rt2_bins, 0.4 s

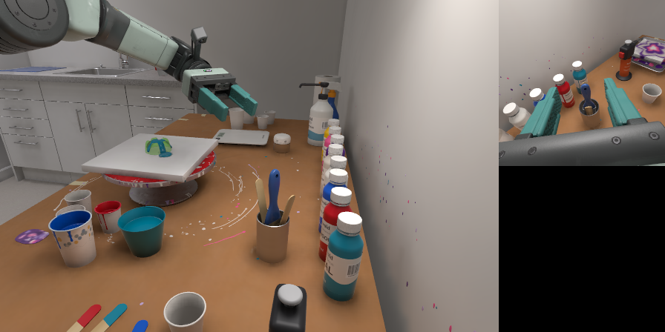R 609 118 271, 13 -93 -34, -99 -14 2, 60. Camera 329 -357 398, 50 77 -40, 84 -54 1

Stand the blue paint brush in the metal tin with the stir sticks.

1 128 128 128 128 128 128 93
